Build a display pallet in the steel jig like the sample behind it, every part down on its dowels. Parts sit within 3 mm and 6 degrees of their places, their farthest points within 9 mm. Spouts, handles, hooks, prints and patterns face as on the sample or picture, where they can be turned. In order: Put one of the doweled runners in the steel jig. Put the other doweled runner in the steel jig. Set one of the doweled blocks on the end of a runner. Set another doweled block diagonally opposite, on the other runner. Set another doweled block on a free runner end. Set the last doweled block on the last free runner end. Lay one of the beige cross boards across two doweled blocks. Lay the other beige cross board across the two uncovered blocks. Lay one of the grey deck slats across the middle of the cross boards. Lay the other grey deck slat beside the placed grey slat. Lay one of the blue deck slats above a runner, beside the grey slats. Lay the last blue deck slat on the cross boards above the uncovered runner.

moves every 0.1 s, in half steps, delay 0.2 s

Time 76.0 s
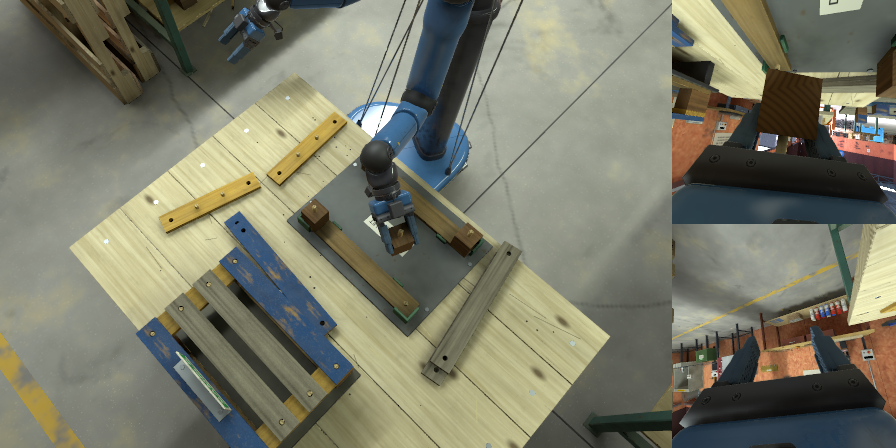C567 R413804523427561468540500408072e521792581 L539793358533559426591500541057e554792468

L524532405500466500500
L518542412500470500500
L511550434500478500500
L505550460500488502500
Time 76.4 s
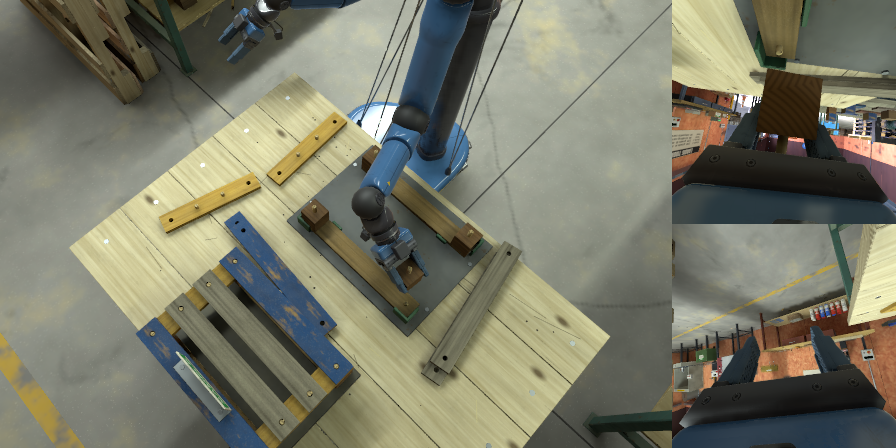C567 R413804522427561468540500408072e521792581 L545799337552559438577500564057e546784448

L502540482500494502500
L502522494
L500510498
hold
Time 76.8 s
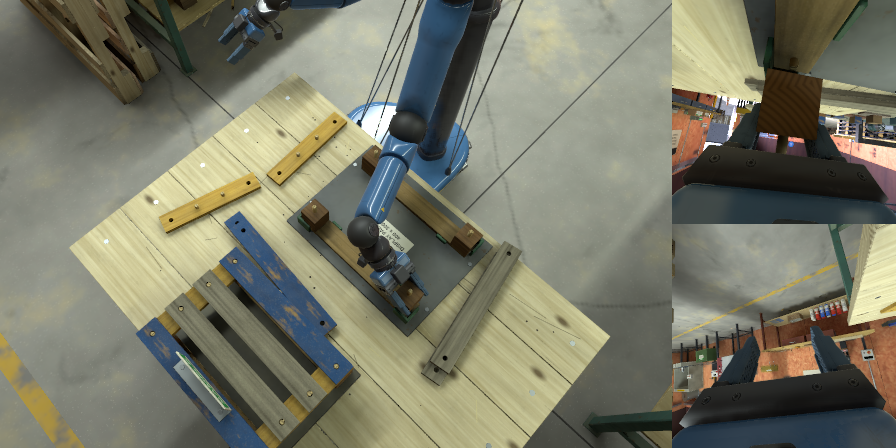C567 R413804522427561468540500408072e521792581 L546809329557559443571500571057e543777437

hold
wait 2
L504502500
L506506500
L504514500
